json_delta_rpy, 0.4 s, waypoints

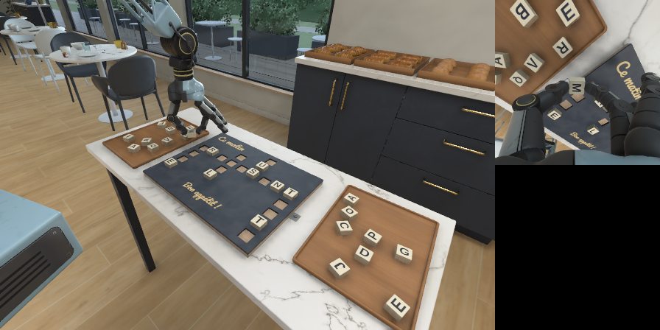R 717 56 80, 0 -1 -100, 46 -89 1, 27, tips 0 -28 176, 30 114 165, 0 23 178, -30 116 164. Camera 58 -404 485, 76 29 -58, 36 -93 1

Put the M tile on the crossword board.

{"arm": {"position": {"x": -9.3, "y": -118.9, "z": -5.2}, "rotation": {"roll": 0.1, "pitch": 0.1, "yaw": 25.7}, "grip": 0.15, "thumb": {"thumb_x": 0.0, "thumb_y": 1.2, "thumb_z": -0.3}, "index": {"index_x": 0.0, "index_y": 0.1, "index_z": -0.1}, "middle": {"middle_x": 0.0, "middle_y": -2.4, "middle_z": -0.8}, "ring": {"ring_x": 0.0, "ring_y": -1.1, "ring_z": 0.9}}}
